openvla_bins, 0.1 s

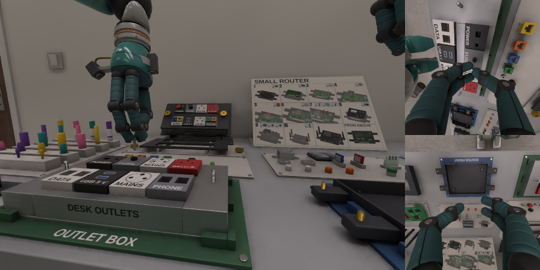R 264 -113 187, 0 99 16, -99 -2 11, 30, tips 0 -24 146, 12 23 147, -12 23 147. L -112 -5 284, 7 100 -6, 10 5 99, 0, tips 0 7 145, 12 -7 147, -12 -3 146. Base. Camera 134, 0 -99 -16

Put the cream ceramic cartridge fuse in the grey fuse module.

128 128 128 128 128 128 62 128 128 128 128 128 128 128 128 128 128 128 128 128 128 128 0 128 128 128 128 128 128 128 128 128 128 128 128
